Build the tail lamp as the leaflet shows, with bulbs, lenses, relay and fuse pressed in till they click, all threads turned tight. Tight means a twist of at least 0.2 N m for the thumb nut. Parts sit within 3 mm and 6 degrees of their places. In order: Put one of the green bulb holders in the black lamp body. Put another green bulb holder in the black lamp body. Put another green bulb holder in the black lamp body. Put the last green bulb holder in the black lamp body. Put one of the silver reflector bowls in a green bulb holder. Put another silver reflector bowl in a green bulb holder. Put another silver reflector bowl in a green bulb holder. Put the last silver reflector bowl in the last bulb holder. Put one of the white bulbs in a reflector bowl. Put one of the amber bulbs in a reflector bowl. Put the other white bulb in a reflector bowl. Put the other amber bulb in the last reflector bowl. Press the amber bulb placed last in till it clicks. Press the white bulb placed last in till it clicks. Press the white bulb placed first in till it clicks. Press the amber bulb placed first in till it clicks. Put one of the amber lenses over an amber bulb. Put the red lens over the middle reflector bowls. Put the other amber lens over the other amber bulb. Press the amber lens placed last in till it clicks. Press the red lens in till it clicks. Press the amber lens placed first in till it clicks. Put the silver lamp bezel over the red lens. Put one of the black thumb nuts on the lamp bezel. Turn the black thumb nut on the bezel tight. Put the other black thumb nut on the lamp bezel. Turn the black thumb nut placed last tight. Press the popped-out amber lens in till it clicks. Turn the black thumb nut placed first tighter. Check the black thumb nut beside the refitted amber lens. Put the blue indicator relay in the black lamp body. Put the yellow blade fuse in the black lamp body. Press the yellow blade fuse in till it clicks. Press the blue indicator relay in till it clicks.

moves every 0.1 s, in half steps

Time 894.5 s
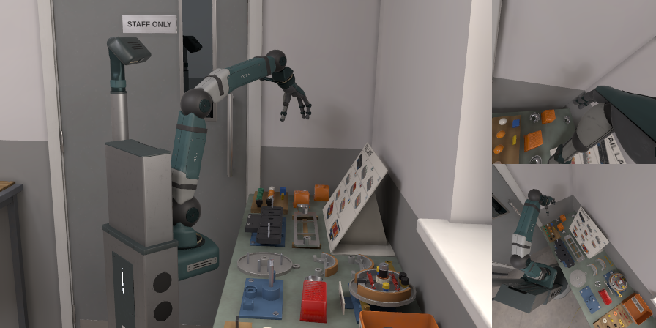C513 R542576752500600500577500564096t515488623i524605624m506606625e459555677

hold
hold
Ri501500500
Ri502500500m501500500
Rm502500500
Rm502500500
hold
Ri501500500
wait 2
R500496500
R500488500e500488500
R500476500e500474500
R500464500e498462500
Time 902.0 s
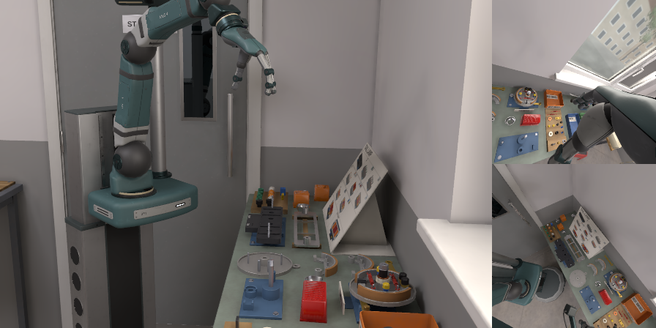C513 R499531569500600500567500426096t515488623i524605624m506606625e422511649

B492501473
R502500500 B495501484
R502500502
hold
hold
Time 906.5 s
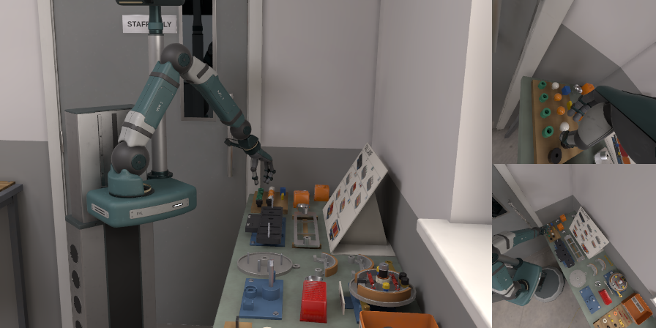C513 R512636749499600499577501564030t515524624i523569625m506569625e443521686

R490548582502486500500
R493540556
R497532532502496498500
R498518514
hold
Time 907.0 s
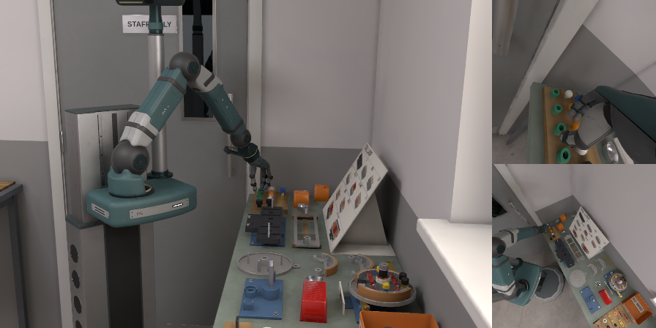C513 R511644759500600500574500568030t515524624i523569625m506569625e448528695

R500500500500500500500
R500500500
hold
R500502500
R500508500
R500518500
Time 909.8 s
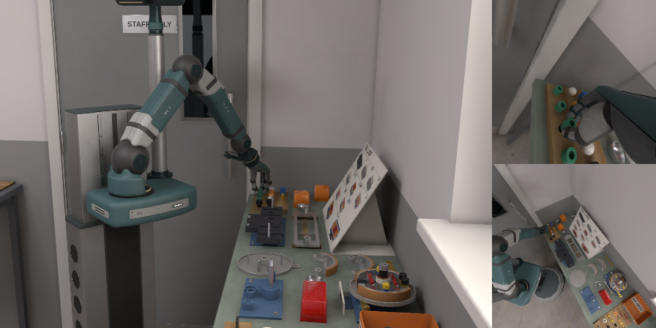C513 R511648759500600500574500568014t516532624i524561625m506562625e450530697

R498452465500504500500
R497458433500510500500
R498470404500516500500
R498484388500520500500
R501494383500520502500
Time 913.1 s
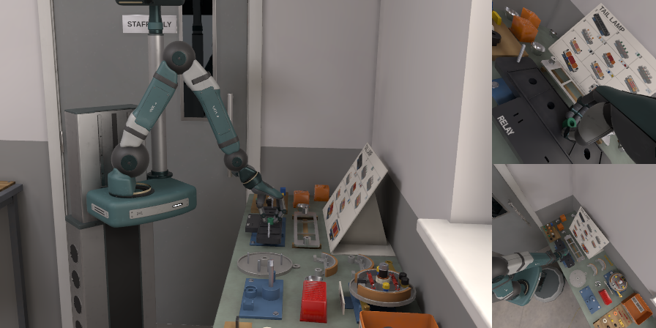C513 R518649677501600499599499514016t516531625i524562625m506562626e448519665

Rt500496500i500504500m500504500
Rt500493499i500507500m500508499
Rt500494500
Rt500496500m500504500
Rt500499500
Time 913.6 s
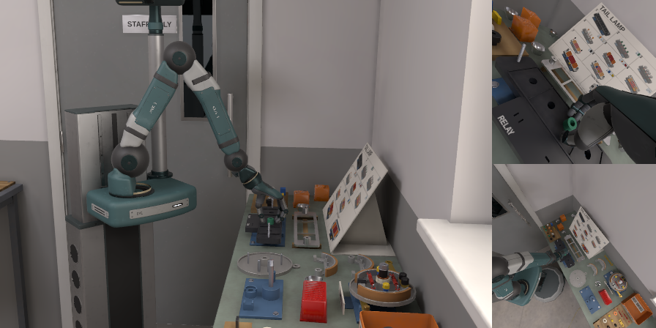C513 R518649677501600499599499514030t515524624i524569625m507570625e448519665

R500492500
R498476500
R497458508500498500500
R494444521500494500500
R490450547500488500500
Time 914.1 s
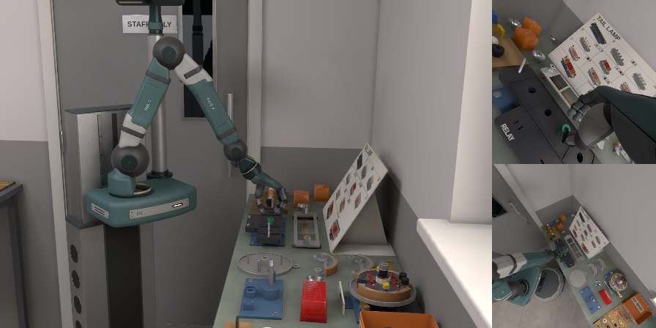C513 R518640680502600499599499517030t515525624i524569625m507570625e441516664

R485470579500480502500
R483488603500474502500
R481498614500472500500
R482500617502472500500
R484502617502474500500
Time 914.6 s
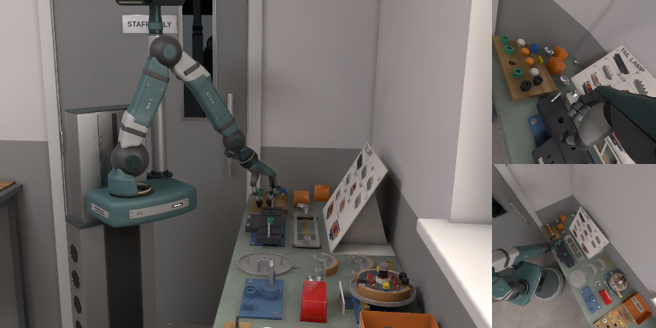C513 R513637706501600499592500539030t515525624i524569625m507570625e437515670

R486502619502474500500
R488502622502474500500
R490500620502476502500
R490502620502478502500
R493508612502480500500
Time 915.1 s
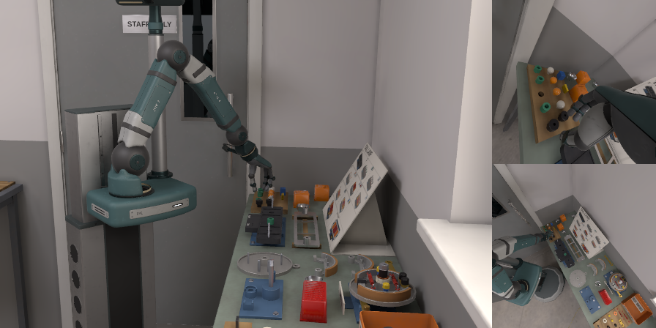C513 R511638736500600499582501558030t515525624i524569625m507570625e441519681

R494520598502484500500
R494528572502488500500
R495532542
R497524518
R499512506
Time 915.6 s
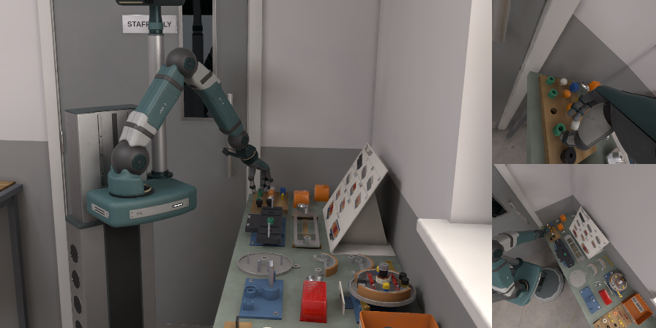C513 R511644748500600500577500563030t515525624i524569625m507570625e446524690

hold
hold
hold
R498508500
R498520500
R500530500
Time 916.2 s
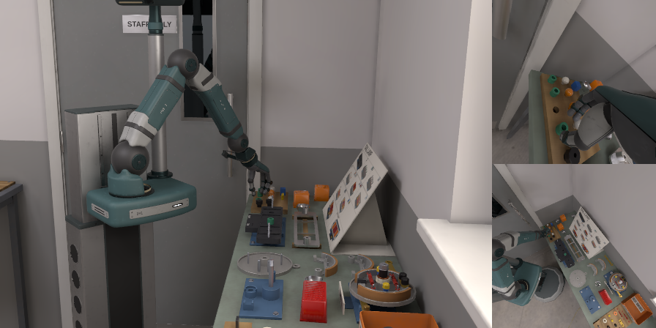C513 R510647748500600500577500563030t515525624i524569625m507570625e447525691

R500536500
R500532500
R500522500
R500512500
hold
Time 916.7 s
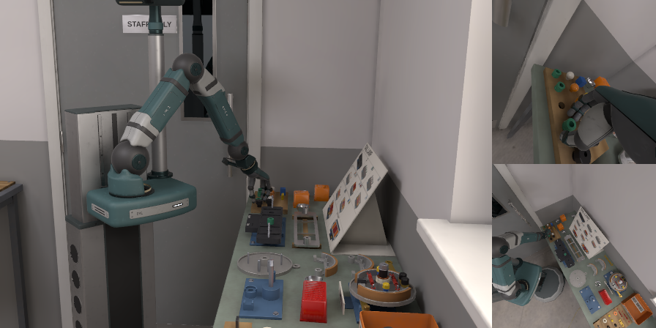C513 R510653748500600500577500563030t515525624i524569625m507570625e451529694

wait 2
Rt500504500i500496500m500495500
hold
Rm500495500
Rt500503501i500496501m500495500
Rt500503501m500495500
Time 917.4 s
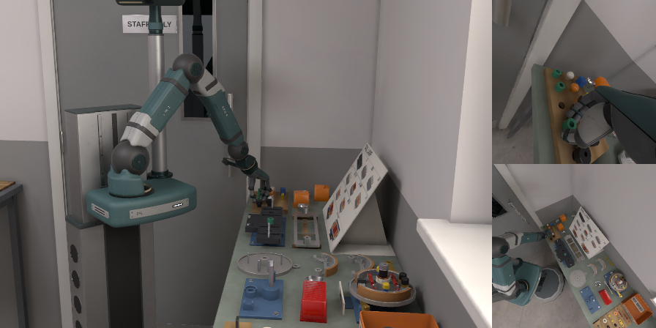C513 R510653748500600500577500563020t516529625i524564626m506563626e451529694

Rt500504500i500496500m500495500
Ri500493500
Rt499501499m500500499
Rm500500499
Rt500507499i499499499m500496499
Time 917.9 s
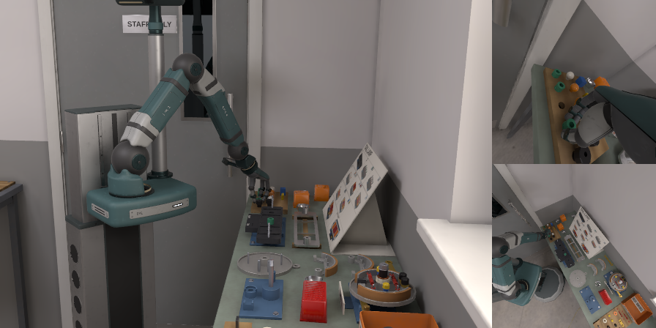C513 R510653748500600500577500563016t515529625i524558626m507561625e451529694

Rt501512497i499498498m500494498
Rt502510498i499499499m500495499
R500492500i499497498
R500480500i499497499m499495498
R500466498
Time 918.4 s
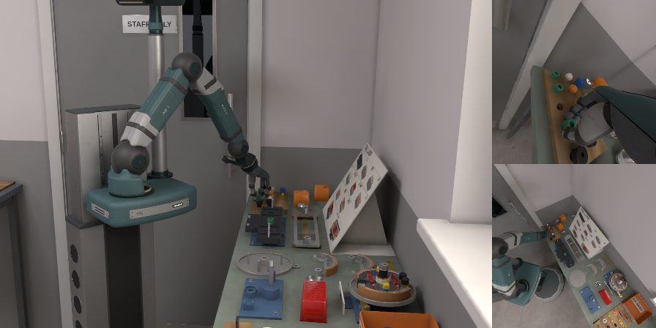C513 R510650748500600500577500563015t516531625i524560625m506561626e450528693

R499454494
R502446478500502500500
R504440452500508500500
R505448424500514500500
R506466404500518500500
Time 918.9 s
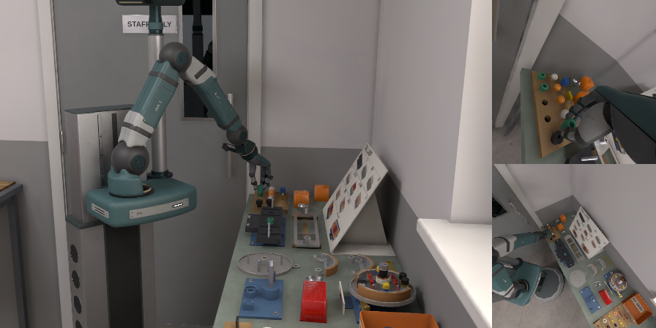C513 R511637737500600500582500558014t516531625i523560625m506560626e442520684

R510486392500522500500t500510498i500496499m500495498
R511496386500524500500t500511497m500494498
R511500384498524502500i499495498m500493497
R509502384498524502500
R512502382498526500500t500511497
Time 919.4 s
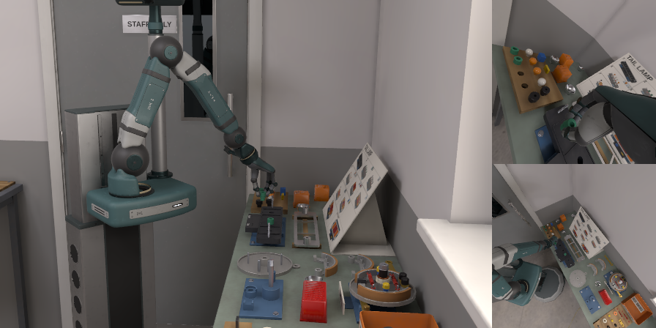C513 R513636709500600500592500539014t515531625i524559625m506560626e437515673

R512502382500528500500
R512502382500528500500
R512502380498530500500
R510504380498530500500
R510504378498530500500
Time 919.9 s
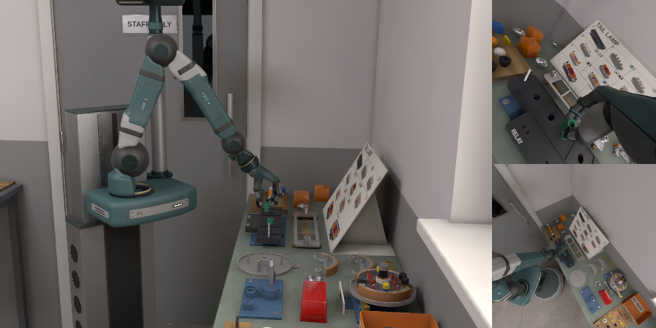C513 R515637680500600501599500514014t515531625i523559625m506560626e435514664

R509510388498528500500
R509520400498524500500
R506528426498518500500
R503532456500510500500
R502526478500504500500t501510497i500497499m500494497
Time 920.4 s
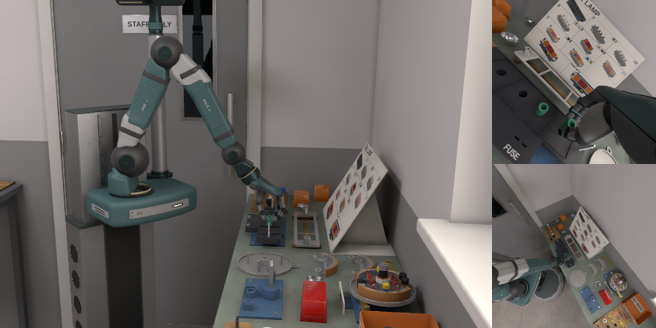C513 R517642662500600500600500498014t515531625i523559625m506560626e440515660

Rt501508498i500498500m500495498
hold
R500500498500500500500
Rm499494498
R500502500
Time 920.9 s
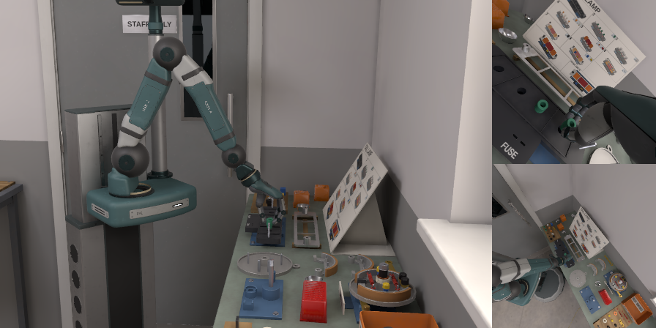C513 R517643661500600500600500497014t516531625i524560626m506561626e442516659

R498506500498496500500
R498512500496496499500
R500518500
R500522500
R500520500
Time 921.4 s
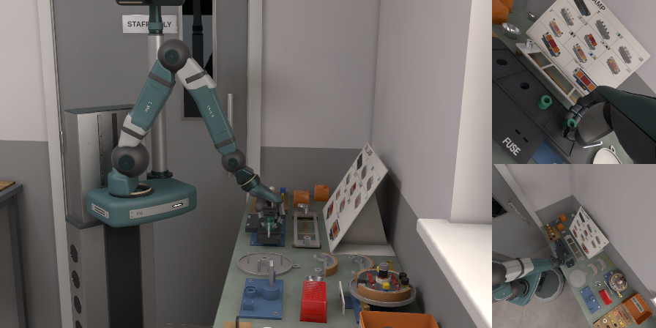C513 R517648661500600499600500499014t516531625i524560626m506560626e445517659

R500514500500500498500
hold
hold
Rt500509497m500494497
Rt500510497i499496498
Rt500505499i500498500m500497499
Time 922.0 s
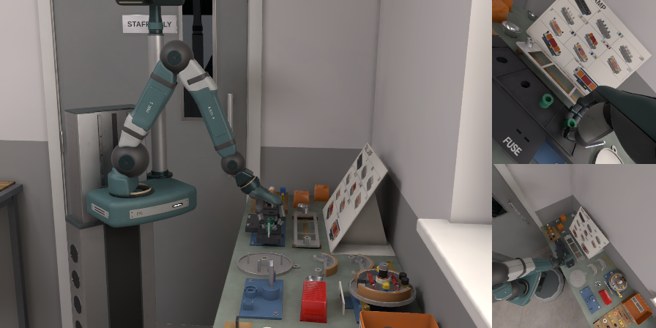C513 R517649661501600499600499499014t516531624i524559625m506560625e447518659

Rt500500501i500501500m500500501
Rt500498500i500503500m500502500
Rt500496500i500505500m500504500
Rt500492499i500510500m500509499
Ri500508500
